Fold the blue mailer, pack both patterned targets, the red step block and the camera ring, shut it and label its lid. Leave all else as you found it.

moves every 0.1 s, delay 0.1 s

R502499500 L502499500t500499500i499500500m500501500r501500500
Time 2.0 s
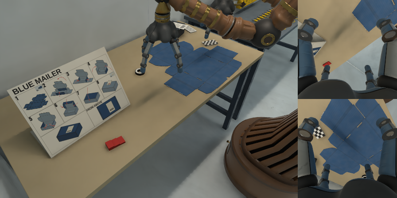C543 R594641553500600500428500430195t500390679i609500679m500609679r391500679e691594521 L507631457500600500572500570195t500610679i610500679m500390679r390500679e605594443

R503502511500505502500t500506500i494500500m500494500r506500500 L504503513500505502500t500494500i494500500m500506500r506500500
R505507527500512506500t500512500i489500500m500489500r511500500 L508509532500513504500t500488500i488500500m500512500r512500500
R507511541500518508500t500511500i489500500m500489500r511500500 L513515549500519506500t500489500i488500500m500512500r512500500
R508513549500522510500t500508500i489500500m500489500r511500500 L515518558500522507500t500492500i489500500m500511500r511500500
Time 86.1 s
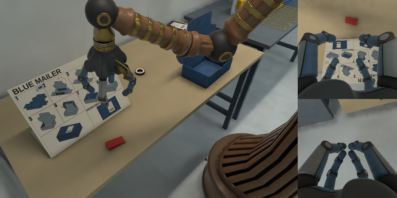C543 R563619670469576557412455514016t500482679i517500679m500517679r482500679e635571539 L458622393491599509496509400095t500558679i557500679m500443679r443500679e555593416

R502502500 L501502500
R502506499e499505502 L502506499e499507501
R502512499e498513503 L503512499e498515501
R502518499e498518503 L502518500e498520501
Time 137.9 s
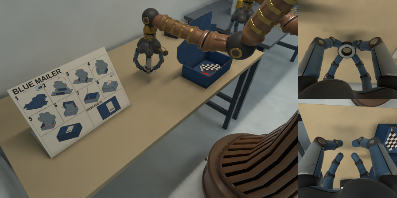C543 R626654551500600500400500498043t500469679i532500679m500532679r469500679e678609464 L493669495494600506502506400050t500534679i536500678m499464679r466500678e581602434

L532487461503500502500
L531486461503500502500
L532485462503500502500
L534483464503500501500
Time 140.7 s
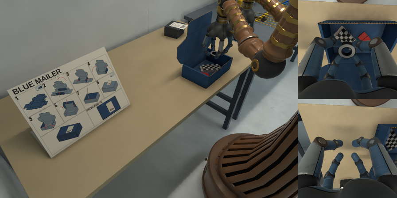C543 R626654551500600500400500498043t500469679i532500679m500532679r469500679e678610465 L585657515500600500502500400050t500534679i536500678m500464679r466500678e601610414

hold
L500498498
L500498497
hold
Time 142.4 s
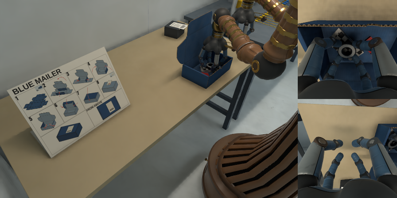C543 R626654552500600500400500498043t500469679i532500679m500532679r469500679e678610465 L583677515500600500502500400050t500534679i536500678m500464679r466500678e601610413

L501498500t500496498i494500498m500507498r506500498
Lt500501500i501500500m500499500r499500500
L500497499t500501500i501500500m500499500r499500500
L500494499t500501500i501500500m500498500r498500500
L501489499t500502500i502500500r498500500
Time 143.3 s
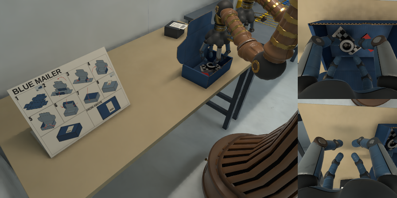C543 R626654552500600500400500498043t500469679i532500679m500532679r469500679e678610465 L584666515500600501502501400068t500543679i544500679m500456679r457500679e601610412

L503478497
hold
L500499499499500500500
hold
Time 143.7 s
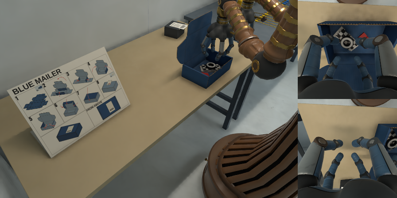C543 R626654552500600500400500498043t500469679i532500679m500532679r469500679e678610465 L585658514500600500502500400071t500545679i546500679m500454679r455500679e601610413

R500499500500499501500 L500498497500501500500t500497500i497500500m500504500r503500500
R496498507500495503500 L494488484503505500500t500491500i491500500m500509500r508500500
R492497514500491506500 L486476470506510501500t500488500i488500500m500513500r512500500
R489495517501488508500 L481471463508512501500t500498499i497500499m500503499r503500499
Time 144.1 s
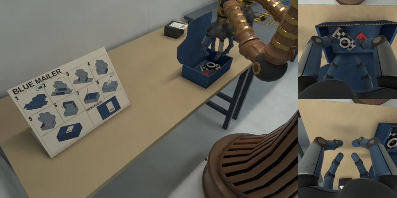C543 R625653554497600500400497492044t500469679i532500679m500532679r469500679e678610466 L583654510500600503497503400060t500539679i541500679m500460679r460500679e601610410

R487495518501486510500 L479469462509513501500t500493497i489500496m500511496r511500496
R486495520500485510500 L474468464509515501500t500496500i495500500m500504500r504500500
R485495521500484511500 L471468468510516501500t500496500i495500499m500506499r505500499e499499469
R483495522500483512500 L467469472510516501500t500492497i489500495m500512495r511500495e498499476
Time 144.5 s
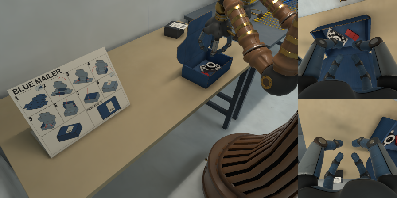C543 R618651563484599498406484471044t500468679i532500679m500532679r469500679e681611477 L573640495501598518476517405044t500532678i532500678m500468678r468500678e602611393

R481494522501483512500 L464470476511518501500t500501500i500500501m500500501r499500500e499499485
R479494522501482513500 L460472481512519501500t500497499i495500499m500505499r504500499e498499495
R477494522500480514500 L456474486512519501500t500504502i506500503m500493503r494500504
R475493523500479515500 L452478492513520501500t500500501i499500500m500501500r500500501
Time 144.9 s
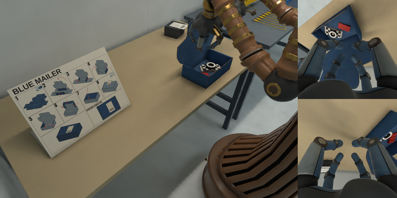C543 R609649572468594492421468447044t500468679i532500679m500532679r469500679e685611491 L556628486507594534451532419036t500529677i527500677m500474677r472500676e601611385

R474493524501479515500 L450483497514521501500t500503502i505500502m500495502r496500502
R473493524501479515500e511487550 L449490503514521502500t500501501
R473493522500480515500 L451495507513520502500
R480494518500484512500 L461498508510515501500i501500501r499500501
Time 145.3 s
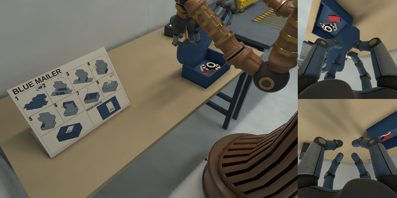C543 R596646583454586479450455426044t500468679i532500679m500532679r469500679e690606512 L534621487519585549428546447042t500531679i531500678m500469679r469500678e597611397

R485494512500489509500 L473501507508510501500
R488495508501491508500 L479502506506509502500
R489495508501491507500 L479502505505509502500
R486495510500490507500 L475504508506509501500e478494520
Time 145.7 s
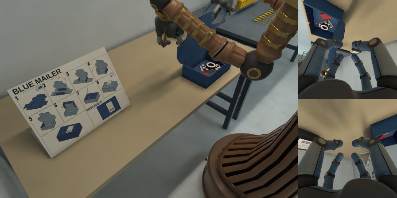C543 R589644588448580470471450418044t500468679i532500679m500532679r469500679e690601526 L522622491527579554420550467043t500532679i532500679m500469679r468500679e590609411

R483496513500489508500 L470508512508511501500e471492518
R481496514500487509500 L464510514509513501500e466489521
R479495516501485510500 L461511517510514502500e461484525
R477493518501484511500 L459514520511515502500
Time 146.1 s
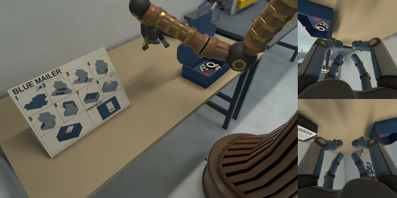C543 R581643594445573459493448415044t500468679i532500679m500532679r469500679e687594539 L508625496538573558416553489043t500532679i532500679m500469679r468500679e578606420

R477493518501485511500 L460515521510515502500
R479493517501486510500 L463514520509514502500e452474519
R486494511500490507500 L475509514506509502500e464480509
L490504504
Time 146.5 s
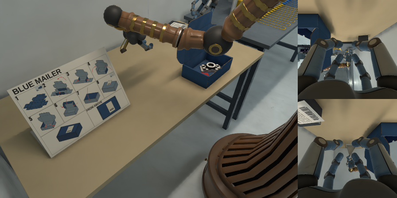C543 R571640602445565447521449416044t500468679i532500679m500532679r469500679e676580556 L492632506550564558416551516043t500532679i532500679m500469679r468500679e557595430

R501498498501500501500
hold
hold
hold
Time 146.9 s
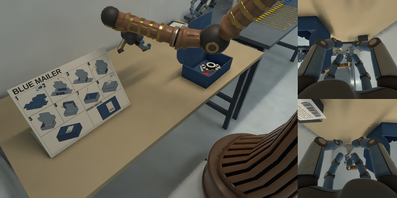C543 R571639602445564446523450417044t500468679i532500679m500532679r469500679e673578558 L491632506550564558415550517043t500532679i532500679m500469679r468500679e554594430

L499501501500500500500
R499500499 L499501501
L500500501
hold
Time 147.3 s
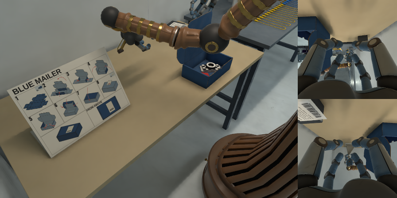C543 R570640602445564446523450417044t500468679i532500679m500532679r469500679e673578558 L490633507550564558415550517043t500532679i532500679m500469679r468500679e554594431

hold
R501499499
hold
B495500500
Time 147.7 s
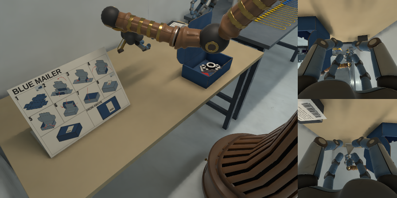C543 R571640602445564447522450417044t500468679i532500679m500532679r469500679e673578558 L490632507550564558415550517043t500532679i532500679m500469679r468500679e554593431

B485499499
B472498499
B459498499
B449498498
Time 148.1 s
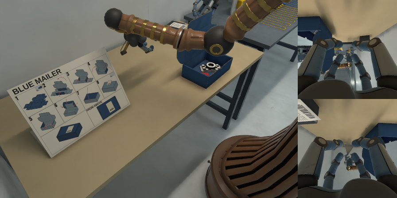C543 R576641597445564446522449417044t500468679i532500679m500532679r469500679e678578553 L496633502550564558415550517043t500532679i532500679m500469679r468500679e559594427

B442498498
B439497498
B439497498
B443497498
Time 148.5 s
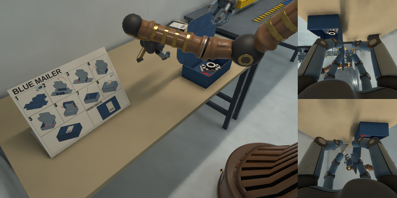C543 R597639579444564447522450416044t500468679i532500679m500532679r469500679e697578536 L517632484550564558415550518043t500532679i532500679m500469679r468500679e577594410

B449498498
B458498498
B469499499
B482499500
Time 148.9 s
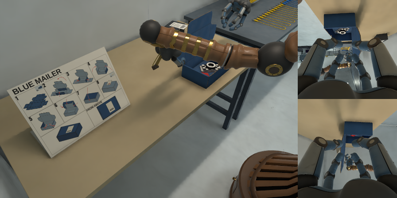C543 R614640565444564447521450416044t500468679i532500679m500532679r469500679e713577521 L532632471550564558415550518043t500532679i532500679m500469679r468500679e593593395

hold
hold
hold
hold
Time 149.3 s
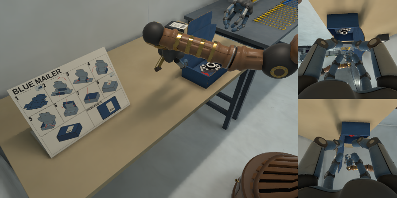C543 R615640563444564447521450416044t500468679i532500679m500532679r469500679e716577518 L533633469550564557415550518043t500532679i532500679m500469679r468500679e596593392

hold
hold
hold
hold
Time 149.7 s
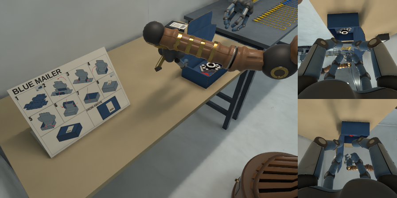C543 R615640563444564447521450416044t500468679i532500679m500532679r469500679e717578517 L534632469550564557415550518043t500532679i532500679m500469679r468500679e596594392

hold
L500500499
R495498498 L495501501
R481498497 L481506508
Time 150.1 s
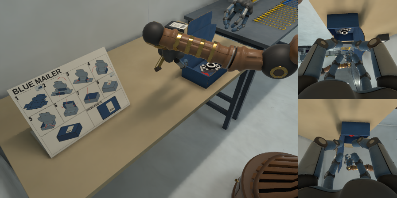C543 R615640563444564447521450416044t500468679i532500679m500532679r469500679e717578517 L533633469551564557415550518043t500532679i532500679m500469679r468500679e596593392

R470499497 L471511517
R469499497 L475516525
R477499497 L486516525500499501500
R491498498 L496508513
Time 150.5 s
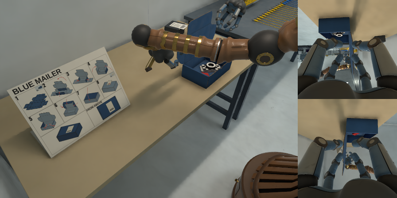C543 R603640563445564447522449417044t500468679i532500679m500532679r469500679e708573520 L523639478552564557416551519043t500532679i532500679m500469679r468500679e585584397

L501500502
hold
hold
hold
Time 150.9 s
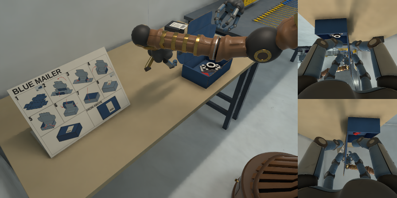C543 R602640562444564447521450416044t500468679i532500679m500532679r469500679e706572520 L523640480550564558415550518043t500532679i532500679m500469679r468500679e583583399

hold
L500499499
R501498498
hold
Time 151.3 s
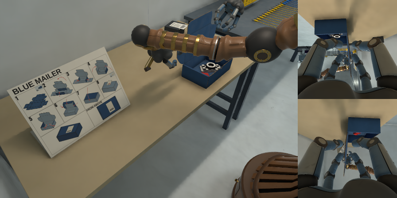C543 R601640563444564447521450416044t500468679i532500679m500532679r469500679e706572520 L522640480550564558415550518043t500532679i532500679m500469679r468500679e583583399

hold
hold
L501499499
hold
Re488497499
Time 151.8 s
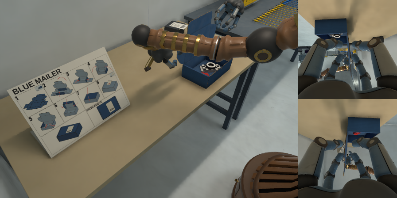C543 R601640563444564447521450416044t500468679i532500679m500532679r469500679e706572520 L523640480550564558415550518043t500532679i532500679m500469679r468500679e583583399

Re485499496
R500499497500499500500e486498496
Re487498497
Re487498496
